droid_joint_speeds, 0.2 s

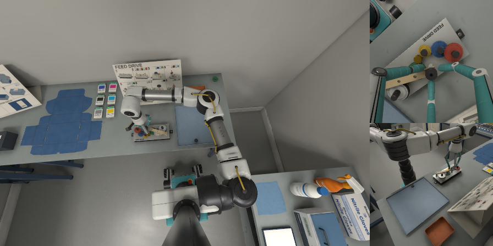R joints 95 -2 -90 79 -90 89 -119, 454 202 880, 0 0 -100, 94 34 0, 32, tips 0 -23 199, 20 11 199, -19 11 199. Torso joints 290. Base. Camera 108 -9 1789, 36 -4 -93, -12 -99 0

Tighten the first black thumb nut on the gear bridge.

[0.00, 0.00, 0.00, 0.00, 0.01, 0.00, -2.11, 0.81, 0.000, 0.000, 0.000, 0.000, 0.000, 0.000, 0.000, 0.000, 0.000, 0.000, 0.000, 0.000, 0.00]
